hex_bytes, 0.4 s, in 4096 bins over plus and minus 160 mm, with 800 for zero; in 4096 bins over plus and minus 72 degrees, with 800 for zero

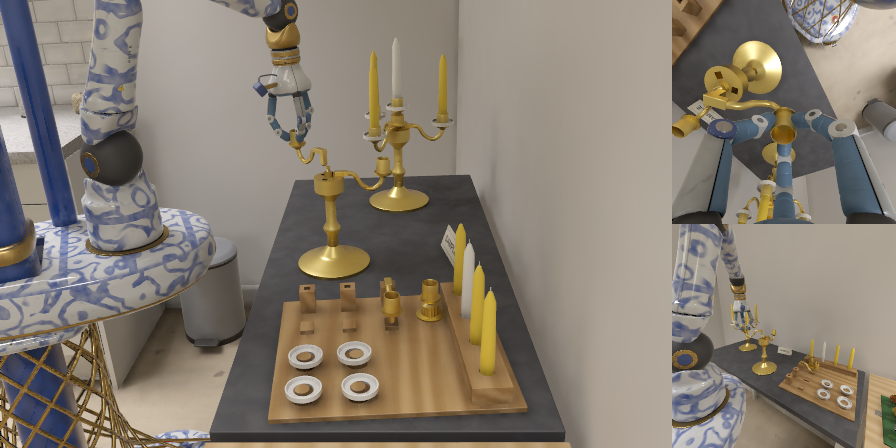R -106 384 1370, 5 100 -4, -41 6 91, 21, tips 0 -19 145, 16 9 145, -16 10 144. Base. Camera 653, -2 40 92, 100 6 0

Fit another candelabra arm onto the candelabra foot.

7E68388518038007F5F448008008007FC8108017F17FC80D800800800
